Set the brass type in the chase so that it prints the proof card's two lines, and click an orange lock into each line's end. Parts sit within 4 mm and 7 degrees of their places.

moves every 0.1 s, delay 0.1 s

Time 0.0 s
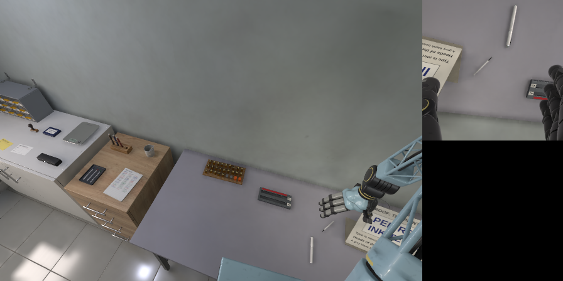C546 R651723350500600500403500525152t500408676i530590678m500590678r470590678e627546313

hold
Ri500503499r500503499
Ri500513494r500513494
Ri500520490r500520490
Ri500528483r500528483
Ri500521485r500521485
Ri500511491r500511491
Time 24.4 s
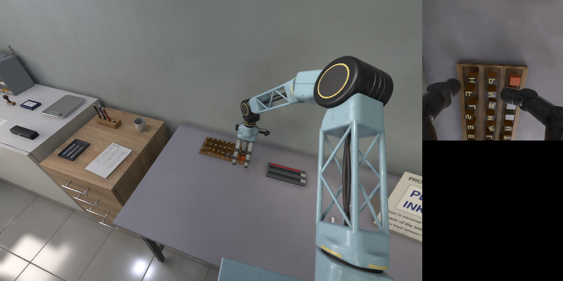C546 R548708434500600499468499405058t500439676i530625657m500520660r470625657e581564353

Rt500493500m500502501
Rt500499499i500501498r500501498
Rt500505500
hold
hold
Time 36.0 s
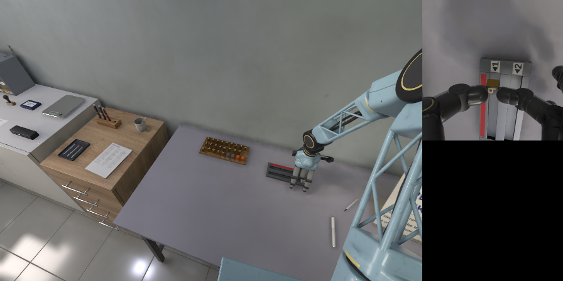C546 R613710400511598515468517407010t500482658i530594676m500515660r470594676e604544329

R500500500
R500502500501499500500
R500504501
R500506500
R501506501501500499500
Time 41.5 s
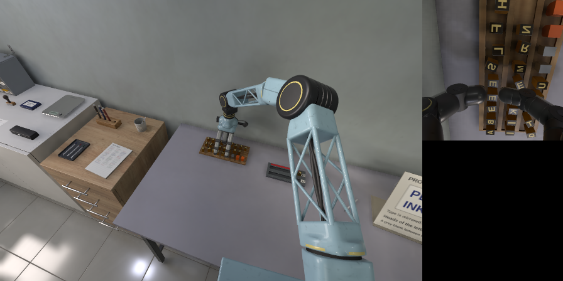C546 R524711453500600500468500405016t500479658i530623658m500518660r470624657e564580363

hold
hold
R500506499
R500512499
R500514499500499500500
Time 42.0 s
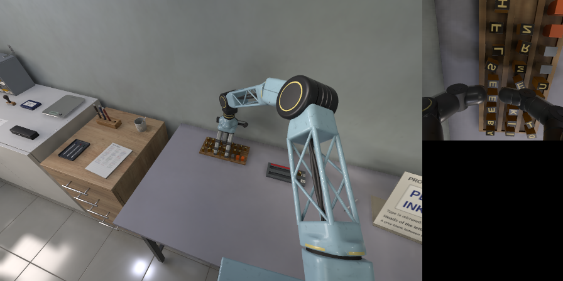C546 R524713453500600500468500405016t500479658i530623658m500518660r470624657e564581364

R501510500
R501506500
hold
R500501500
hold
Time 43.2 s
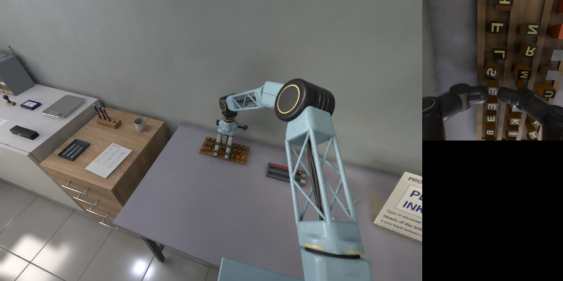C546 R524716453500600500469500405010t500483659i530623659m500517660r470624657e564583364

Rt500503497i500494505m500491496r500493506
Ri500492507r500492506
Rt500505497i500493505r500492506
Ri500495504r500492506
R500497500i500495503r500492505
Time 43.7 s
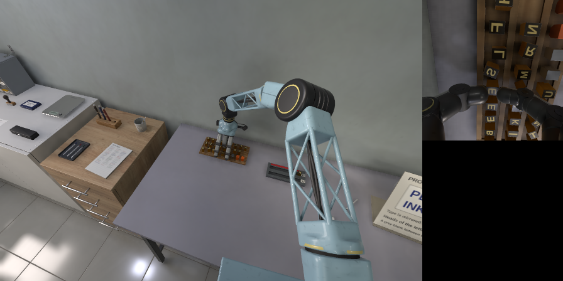C546 R524716453500600500469500405010t500482658i530611668m500516660r470613666e564583364

R500490500i500494504r500492505
R504481498r500492505
R509472494i500495503r500492505
R520470487501500499500r500492505
R532474480502500499500r500493503
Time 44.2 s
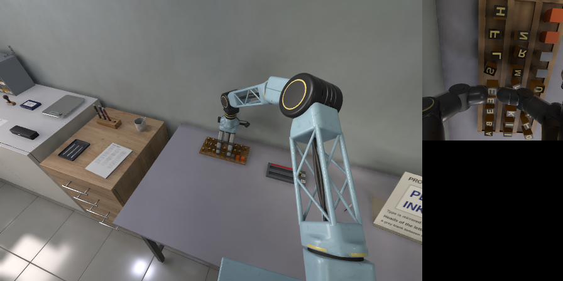C546 R528707450500600501469501405010t500482658i530604673m500516660r470601674e567575360

R543482474502501498500i500498501
R547490472
R547495472501500499500i500498501r500498501
R548498471501500499500
R548499471502500498500
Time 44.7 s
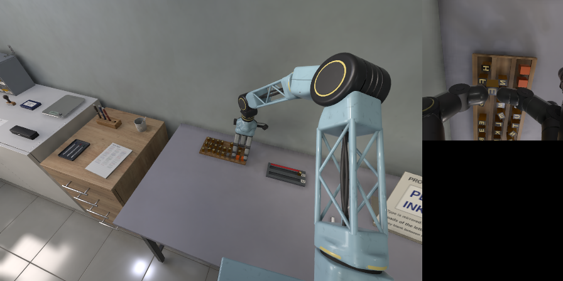C546 R551702437503600505468506405010t500482658i530602674m500516660r470595676e580559349

R548500471i500498501
R547500471501500499500
R548500471501501499500
R548499470502500498500
R547500471
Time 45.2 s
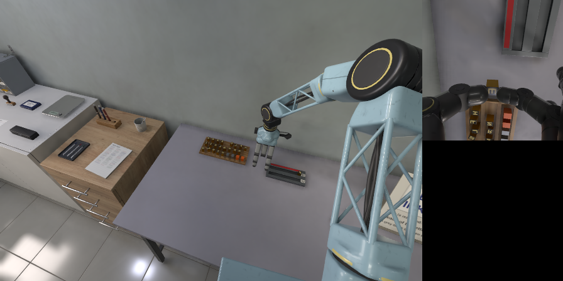C546 R575702422505599509468510406010t500482658i530600674m500516660r470595676e591549339

R548500471501500498500
R548501471501501499500
R546502472502501499500
R546506472502501498500
R541510475502500498500e510495489
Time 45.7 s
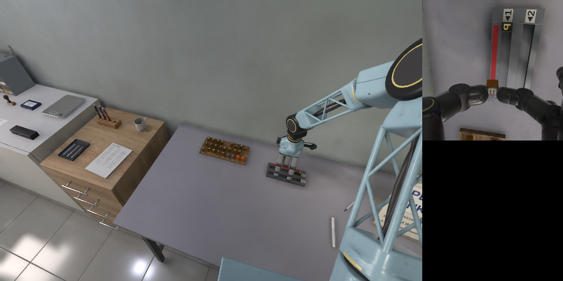C546 R599703408508599512468514406010t500482658i530600675m500516660r470595676e601543329

R532514480
R521516486501500498500
R511515493502500498500
R503510497
hold
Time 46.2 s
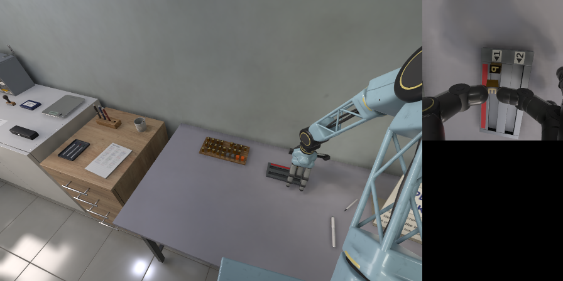C546 R609710401510598515469517407010t500482658i530600675m500516660r470595676e603544329

hold
hold
R500500500
R501502500501500499500
R501505500
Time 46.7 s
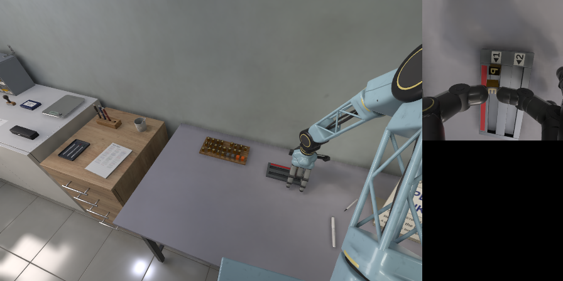C546 R609710402510598515469518407010t500482658i530600675m500516660r470595676e602544330

R501506500
R501506500501500500500
R502505500
R501505499
R501505499498500500500
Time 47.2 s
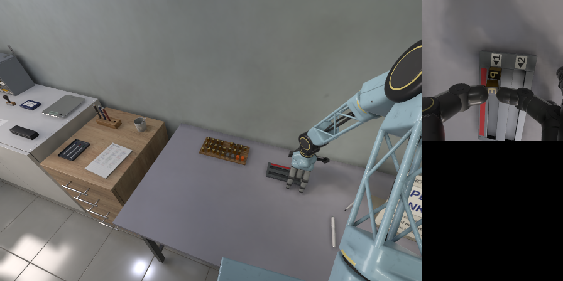C546 R610713402511598517469519407010t500482658i530600675m500516660r470595676e601545332

R501504499497500501500
R500503499497500501500
R501502499497500501500
R500502500496500501500
R502503501495500502500
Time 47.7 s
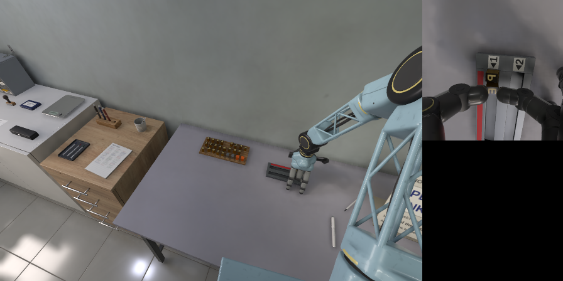C546 R610715401510599511469513406010t500482658i530600675m500516660r470595676e605548332

R503504501495500502500
R503503501496500502500
R502502501496500503500
R502501501497500504500
hold
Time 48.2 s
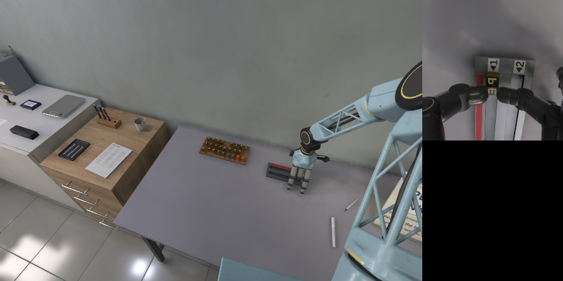C546 R611716401505600503468505405010t500482658i530600675m500515660r470595676e613553332

R500500500
hold
hold
Rt500504497i500499500m500494497
Rt500502499m500498499
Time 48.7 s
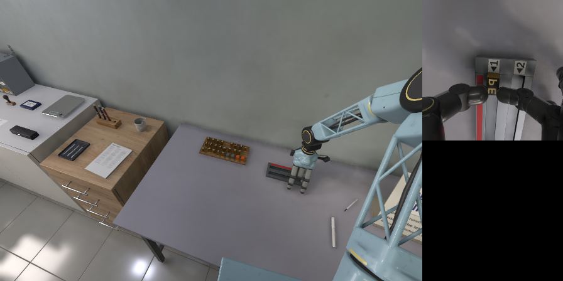C546 R611716402504600503468504405010t500482658i530599675m500515660r470595676e614553331

Rt500499500i500501500m500501500
Ri500501500
Rt500498500
Rm500502500
Rt500498500i500511493m500502500r500514493
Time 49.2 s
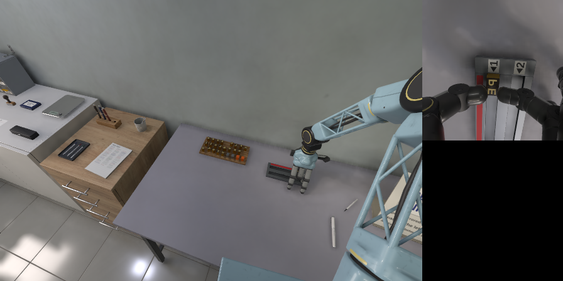C546 R611716401504600503468504405013t500480658i530600675m500517660r470595676e614553331

Ri500514491m500502500r500520489
R500499500i500514490r500519488
R499492500i500514490r500514490
R497484501i500511491r500511491
R486477507i500508493r500508493
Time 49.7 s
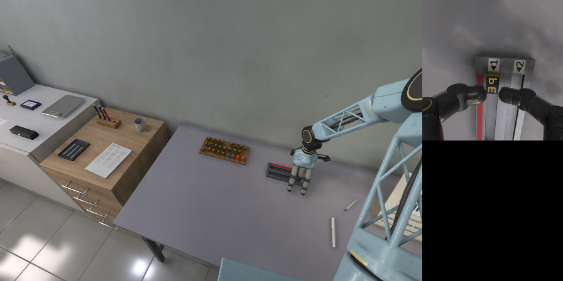C546 R611713402504600503468505405016t500479658i530622660m500518660r470619662e613551330

R472476514499500501500r500505496
R458480522i500505496r500503498
R451487525
R447494527
R445498527499500501500
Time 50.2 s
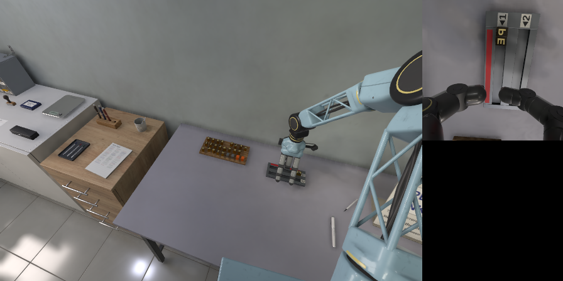C546 R591705412503600502468503405016t500479658i530623659m500518660r470625657e603549334

R446499527
R447500527i500502498
R446500527500500501500
R446500526
R447502526500500501500i500503497e469515520
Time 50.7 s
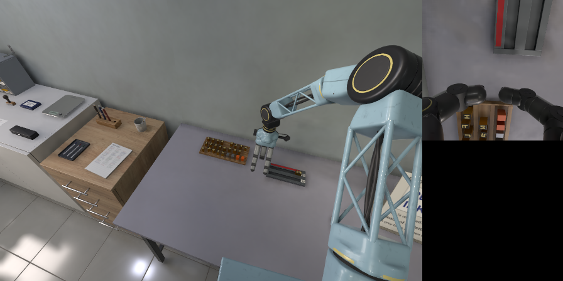C546 R563705425502600501468501405016t500479658i530622659m500518660r470625657e590556345

R448504526
R454507523500500501500
R463509518
R476512512500500501500
R487512507
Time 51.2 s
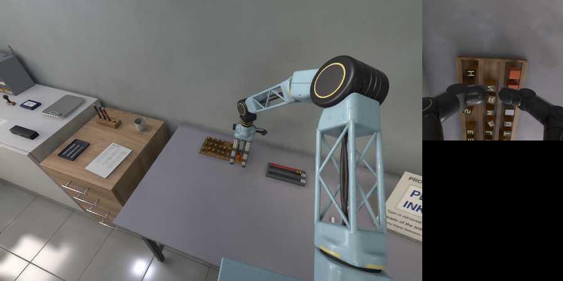C546 R542708436501600500468500405016t500479658i530623659m500518660r470625657e578565354

R495508503
hold
R500500500
hold
hold
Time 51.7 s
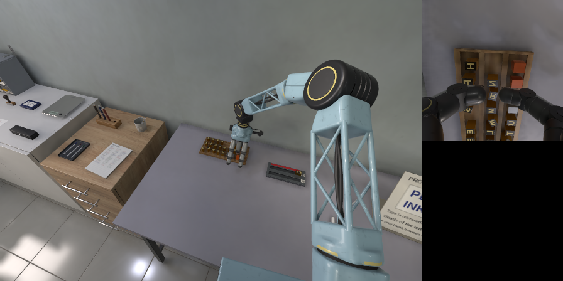C546 R541711437500600500468500405016t500479658i530623659m500518660r470625657e577567355

R501505500
R501510500
R501512500499501500500
R500509500
R500506500
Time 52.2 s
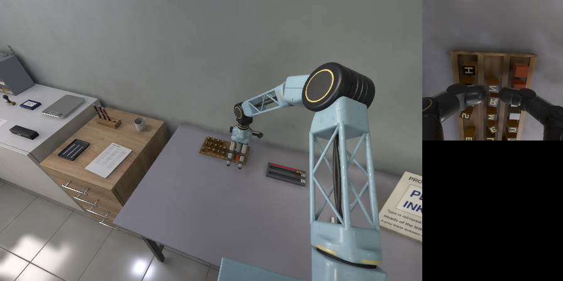C546 R541715437500600500467500406016t500479658i530623659m500518660r470625657e577570357

R500504500
hold
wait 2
Rt500504500i500502498m500496500
Rt500505500m500495500
R500501500t500505500m500495500
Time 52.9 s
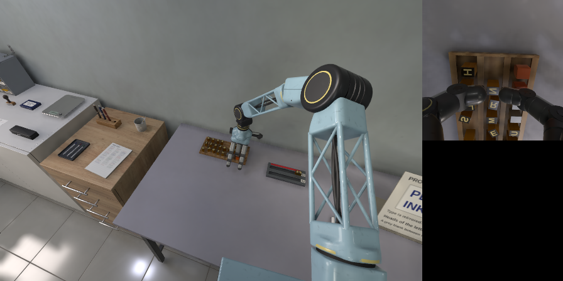C546 R541716437500600500467500406013t500481658i530622659m500517660r470625657e577570357

Rt500501500m500495500
Rt500501499m500497498
Rt500502497i500499500m500494496r500497503
Rt500505496i500495504m500492495r500492507
Ri500493506r500491508
Ri500494504r500491507
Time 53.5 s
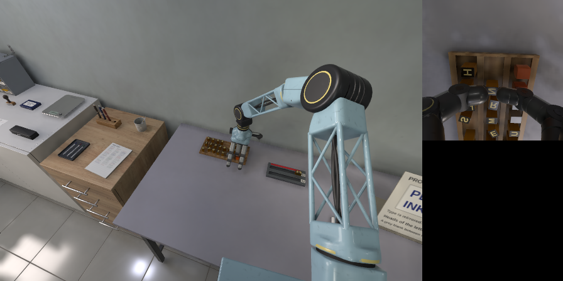C546 R541716437500600500467500406010t500481658i530615665m500515660r470620661e576570357

Ri500495503r500491506
R501496500i500496503r500493505
R501488500i500492505r500492505
R505478497501500500500i500493504r500492505
R513470492i500498501r500494503
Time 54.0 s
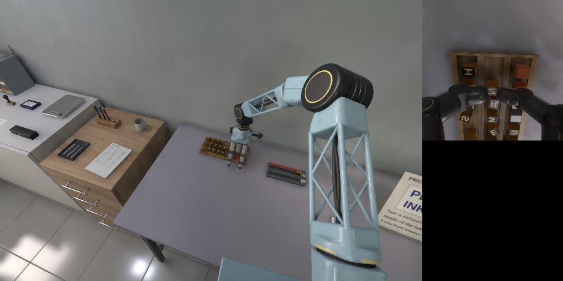C546 R541713437500600500467500406010t500481658i530606671m500515660r470607671e577567355

R526469486502500499500i500497501r500495502
R540476479502500498500i500496502r500496502
R549485474502500498500r500495503
R553493472502500498500i500495502r500494503
R553497472502500498500r500497501
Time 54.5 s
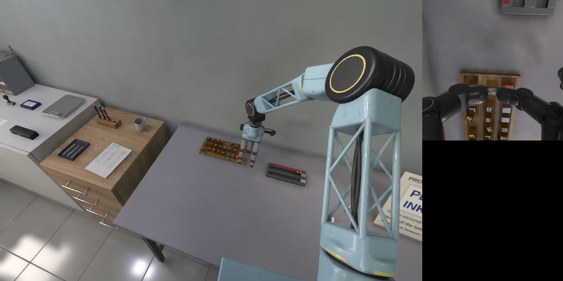C546 R559702428503600504467505406010t500482658i530600674m500515660r470599675e587553343

R553499472502500498500
R553499472502500498500i500497501r500499500
R553500472502500498500
R552502472502500498500
R552505472502500498500
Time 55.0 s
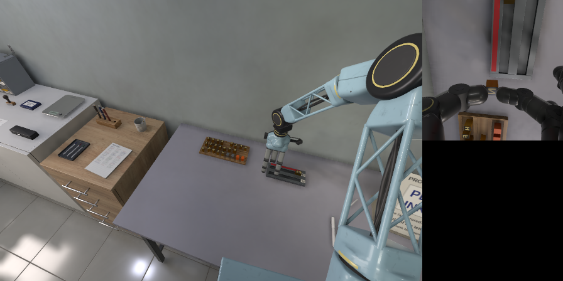C546 R586701413506599508467510406010t500482658i530595676m500515660r470595676e598544332

R547510474502500498500
R539514479502500498500
R527516486502500497500e499500501
R514516492503500497500e490501507
R505511497e489501507
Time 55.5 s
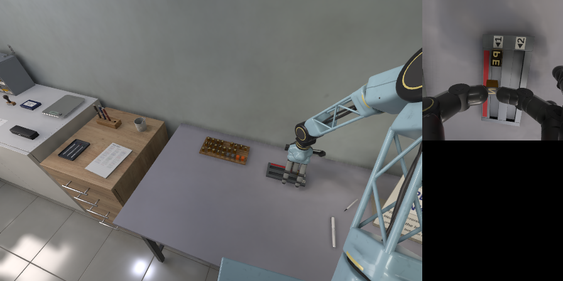C546 R605708403510599513468515406010t500482658i530595676m500515660r470595676e601544329

hold
hold
hold
hold
R500501500
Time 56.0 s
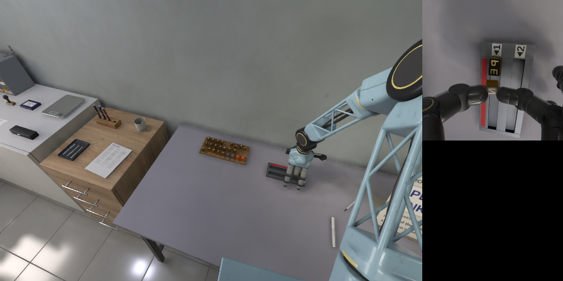C546 R606710403511598514468517407010t500481658i530595676m500515660r470595676e600544330

R500502500
R501504500501500500500
R501506500501500499500
R501506499
R500506500
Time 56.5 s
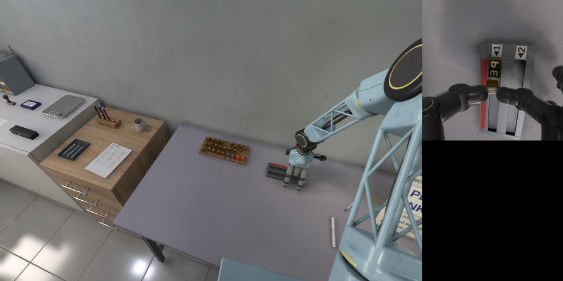C546 R606712403511598515468518407010t500481658i530595676m500515660r470595676e599545332

R501505499
R501505498499499500500
R501504498498499500500
R501503499497500501500
R501502499496500502500
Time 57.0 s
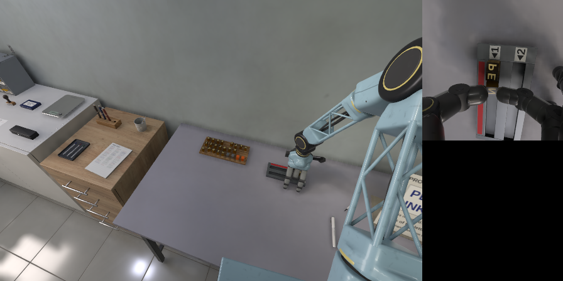C546 R607714402511598513469516406010t500481658i530595676m500515660r470595676e601547333

R500502500496500502500
R502503501497500501500
R502504501496500501500
R503503501494500502500
R503502501494500504500
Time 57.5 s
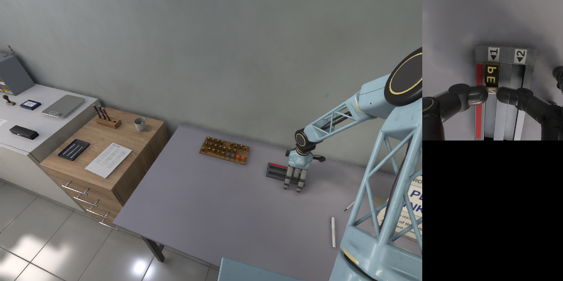C546 R608716402509599506469509405010t500481658i530595676m500515660r470595676e607551333

R502502501496500505500
hold
hold
Rt500504498m500493497
R500501500t500502499m500497499
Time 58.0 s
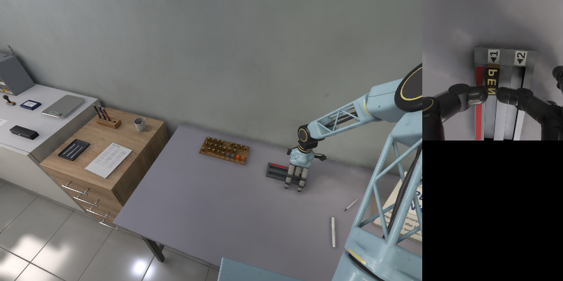C546 R608716402504600501468502405010t500481658i530595676m500515660r470595676e613554333

Rt500499500m500500501
Rm500501500
Rt500499500
Rt500498500m500502500
Rt500497500m500503500
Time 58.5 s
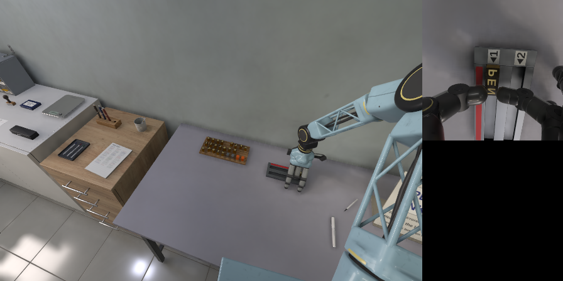C546 R608716402504600501468502405012t500481658i530595676m500516660r470595676e613554333

Ri500502499r500502499
Rt500499500i500515492r500515492
R499494500500501500500i500520489r500520489
R498485501500502500500t500501500i500520488r500520488
R493479503500512500500i500516489r500515489
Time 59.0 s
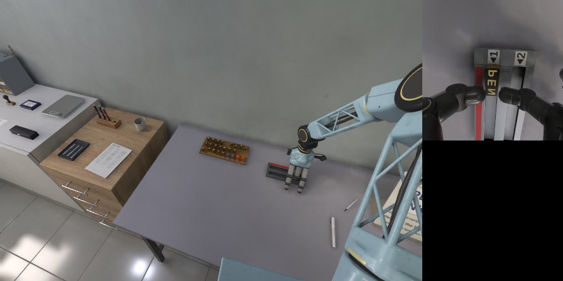C546 R608715402504600501467502405017t500478658i530611668m500518660r470611668e612552332

R485478505499525501500i500510492r500509492
R475482509499534501500i500506495r500505496
R469486512499537501500i500503497r500503497
R464490514499537502500
R462494514499537502500i500501499r500505496
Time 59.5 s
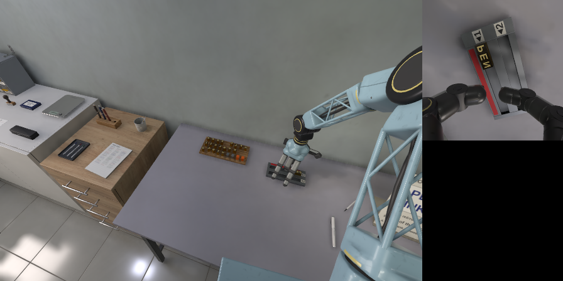C546 R597706406503600499426501432016t500479658i530624658m500518660r470619662e599547334

R462496513499536502500r500505496
R461498514500536502500
R461499514500536502500r500504496
R461499514500536502500r500502498
R461499513501536502500
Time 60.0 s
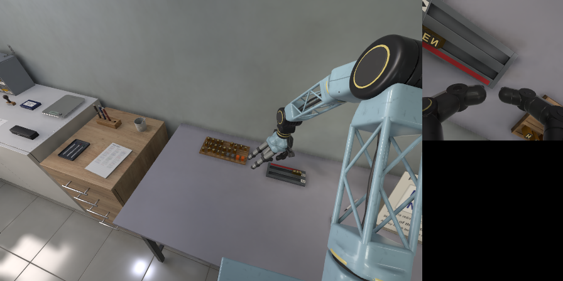C546 R577705413498600497400498491016t500479658i530625657m500518660r470624658e583547340

R461500513501536501500
R461500513501536501500e461501508
R461500513501536502500e460501506
R461500513502536502500e460501505
R461500513502536501500
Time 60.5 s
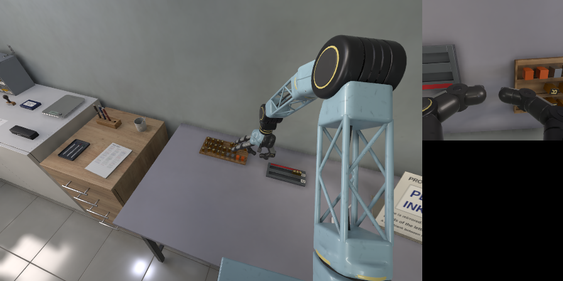C546 R557705420495600501415495553016t500479658i530625657m500518660r470625657e564548344

R461502513502536501500
R462503513502536501500
R465504512502536501500
R468505510502536500500
R474508508502536500500
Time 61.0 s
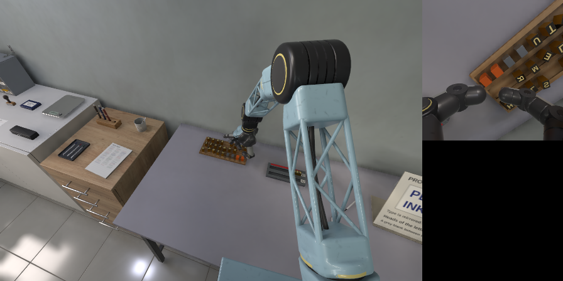C546 R538706427496600507465492593016t500479658i530625657m500518660r470625657e542551345

R480509507502536500500
R488510504502536500500
R493508502502536499500
R497505500501526499500
hold
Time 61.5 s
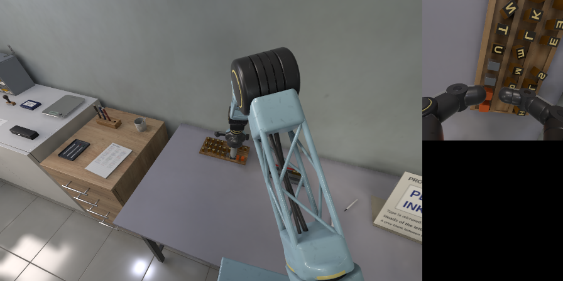C546 R531711429503599510528490596016t500479658i530625657m500518660r470625657e524557344

R501500501501502500500
hold
hold
R500508499500498500500
R501516498500497500500
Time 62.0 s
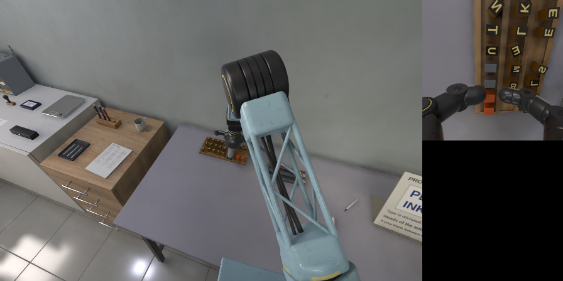C546 R531711429503599510532489594016t500479658i530625657m500518660r470625657e524557345

R501517498
R500511499
R499505500500500500500
R500503500
R500502500
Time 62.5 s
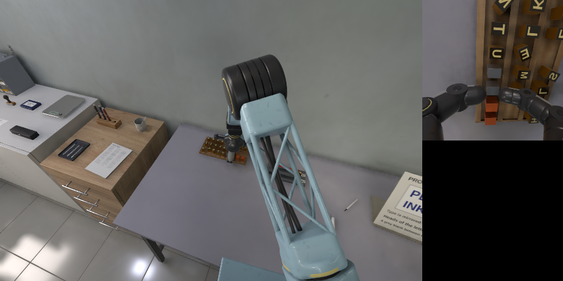C546 R531717429503599510530490595016t500479658i530625657m500518660r470625657e524560347

hold
R500500500
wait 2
Rt500504500m500497500
Rt500505500m500495500
Rt500505500m500495500
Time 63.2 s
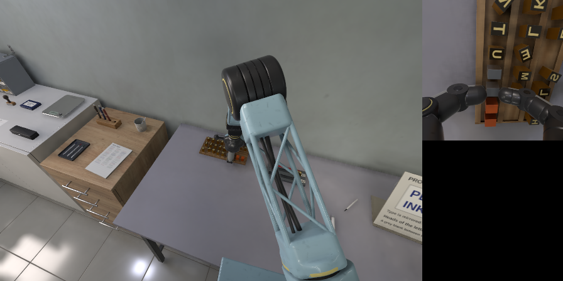C546 R531718429503599510530489595012t500482658i530625657m500517660r470625657e524560347

Rt500499500m500499500
Rt500501498i500498502m500497498r500498502
Rt500502498i500494505m500495497r500494505
Ri500493506r500493506
Rt500503498i500493506m500494497r500493506
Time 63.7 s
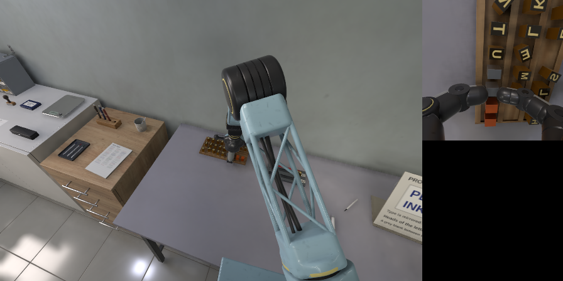C546 R531718429503599510530489595011t500482658i530620661m500516660r470620661e524560347

R500497500t500504498i500492506r500492506
R500490500i500492506m500493497r500492506
R503480499t500505498m500492496
R509471497501500499500i500493505r500493505
R521469492
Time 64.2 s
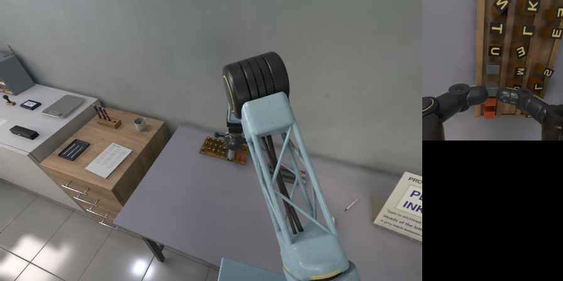C546 R532711429503599511530489595011t500482658i530610669m500516660r470610669e525556344

R535473487502500499500
R547480484502501499500e520477487
R552488482502501498500e522481490
R551495481502501498500e525485493
R553498482502501498500
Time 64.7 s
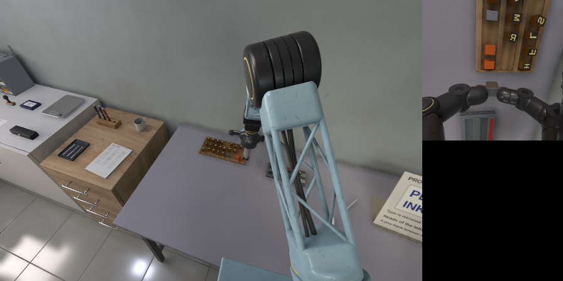C546 R554702421506599515530484594011t500482658i530606671m500516660r470606672e536544338

R554499481502500498500
R553499481502500498500
R553501481502501498500
R553501482502501498500
R552504481502501498500
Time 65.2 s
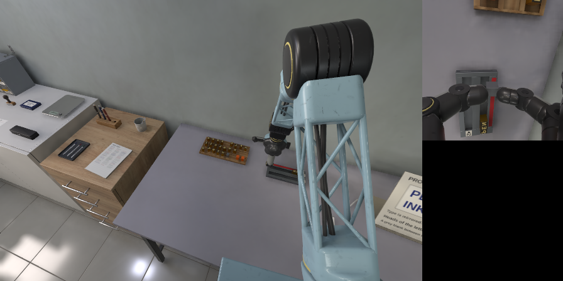C546 R581702412509598519530480593011t500482658i530606671m500516660r470606672e552539336

R550507482503501498500
R545512484503501498500
R535516487502500498500
R523517492502500498500
R511516496503500498500
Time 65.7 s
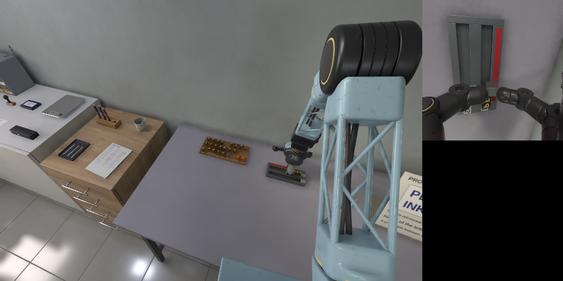C546 R601708405512597523530475592010t500482658i530606671m500516660r470606672e568541337

R504511497
R501505499
hold
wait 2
R500501500
R501503500
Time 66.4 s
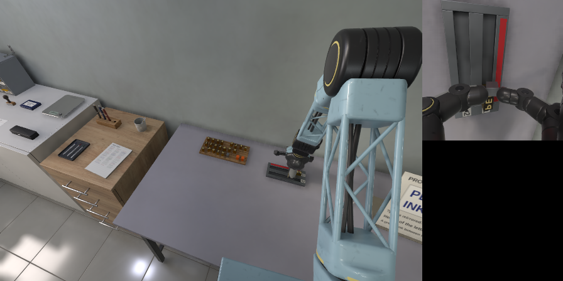C546 R602711404513596525530472591010t500482658i530606671m500516660r470606672e570542338

R502505500499500501500
R502506500498500501500
R502506500
R502506499498500501500
R502505499
